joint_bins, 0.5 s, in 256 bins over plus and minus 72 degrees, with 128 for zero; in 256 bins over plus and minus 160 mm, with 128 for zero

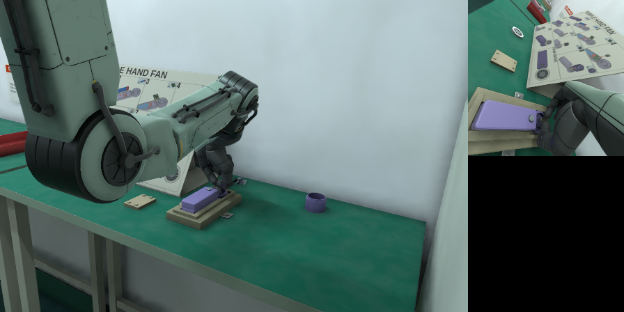R joints -6 4 97 24 -72 -66, 575 125 41, 22 -15 -96, 43 90 -4, 0, tips 22 41 128, 25 68 131, 8 53 90, -13 49 79. Torso joints 751. Camera -90 -336 368, 80 52 -30, 55 -83 5

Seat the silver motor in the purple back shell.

128 128 127 128 128 128 0 128 133 128 127 129 128 128 128 128 128 128 128 128
